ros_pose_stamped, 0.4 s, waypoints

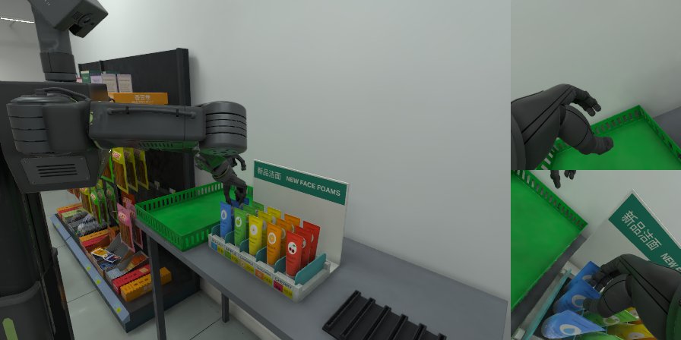R 483 54 160, 0 0 -100, 94 35 0, 17, tips 13 24 104, 20 54 106, 5 54 106, -8 33 55, -18 33 50. L 575 309 188, 43 -9 -90, -78 -53 -32, 43, tips 13 -11 104, 20 -67 106, 6 -67 105, -8 -34 56, -18 -33 50. Base. Camera 253 -796 535, 32 90 -28, 94 -33 1
right_pose: {position: {x: 0.4833, y: 0.0545, z: 0.1596}, orientation: {x: 0.569, y: 0.822, z: -0.001, w: 0.000}}
right_gripper: {position: 0.0170}
right_thumb: {thumb_x: 0.0125, thumb_y: 0.0244, thumb_z: 0.1045}
right_index: {index_x: 0.0199, index_y: 0.0540, index_z: 0.1058}
right_middle: {middle_x: 0.0050, middle_y: 0.0540, middle_z: 0.1057}
right_ring: {ring_x: -0.0080, ring_y: 0.0335, ring_z: 0.0549}
right_little: {little_x: -0.0182, little_y: 0.0326, little_z: 0.0496}
left_pose: {position: {x: 0.5753, y: 0.3089, z: 0.1883}, orientation: {x: -0.848, y: 0.479, z: -0.217, w: 0.066}}
left_gripper: {position: 0.0435}
left_thumb: {thumb_x: 0.0130, thumb_y: -0.0110, thumb_z: 0.1043}
left_index: {index_x: 0.0195, index_y: -0.0672, index_z: 0.1056}
left_middle: {middle_x: 0.0057, middle_y: -0.0670, middle_z: 0.1050}
left_ring: {ring_x: -0.0080, ring_y: -0.0337, ring_z: 0.0558}
left_little: {little_x: -0.0179, little_y: -0.0329, little_z: 0.0503}
base: {forward: 0.0000, left: 0.0000, turn_left: 0.000}

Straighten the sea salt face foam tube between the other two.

right_pose: {position: {x: 0.4825, y: 0.0552, z: 0.1590}, orientation: {x: 0.568, y: 0.823, z: -0.001, w: 0.001}}
right_gripper: {position: 0.0145}
right_thumb: {thumb_x: 0.0126, thumb_y: 0.0269, thumb_z: 0.1045}
right_index: {index_x: 0.0199, index_y: 0.0504, index_z: 0.1058}
right_middle: {middle_x: 0.0050, middle_y: 0.0510, middle_z: 0.1057}
right_ring: {ring_x: -0.0080, ring_y: 0.0336, ring_z: 0.0542}
right_little: {little_x: -0.0181, little_y: 0.0328, little_z: 0.0494}
left_pose: {position: {x: 0.5752, y: 0.3092, z: 0.1882}, orientation: {x: -0.848, y: 0.478, z: -0.217, w: 0.067}}
left_thumb: {thumb_x: 0.0131, thumb_y: -0.0106, thumb_z: 0.1043}
left_index: {index_x: 0.0195, index_y: -0.0670, index_z: 0.1056}
left_middle: {middle_x: 0.0056, middle_y: -0.0665, middle_z: 0.1050}
left_ring: {ring_x: -0.0080, ring_y: -0.0338, ring_z: 0.0549}
left_little: {little_x: -0.0180, little_y: -0.0332, little_z: 0.0500}
base: {forward: 0.0001, left: 0.0001, turn_left: 0.000}
